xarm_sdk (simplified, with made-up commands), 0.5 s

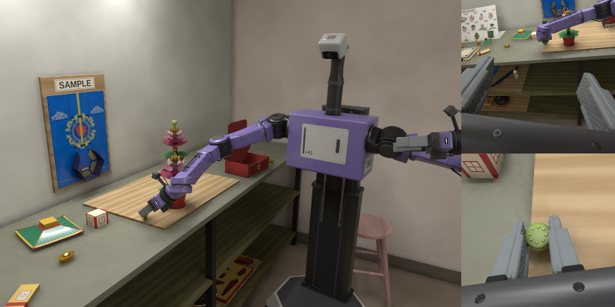R 671 -492 848, 21 -74 -63, -96 -28 0, 26. L 428 335 1200, 29 -94 -15, -91 -23 -35, 94. Camera 1512 511 1446, -78 -56 -27, -58 81 2
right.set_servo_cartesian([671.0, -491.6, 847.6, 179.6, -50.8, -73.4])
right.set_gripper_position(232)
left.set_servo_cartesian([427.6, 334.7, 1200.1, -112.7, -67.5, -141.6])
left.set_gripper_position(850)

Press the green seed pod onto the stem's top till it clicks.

right.set_servo_cartesian([655.8, -491.9, 946.1, 179.7, -50.7, -61.7])
right.set_gripper_position(143)
left.set_servo_cartesian([427.3, 334.7, 1200.2, -112.7, -67.5, -141.6])
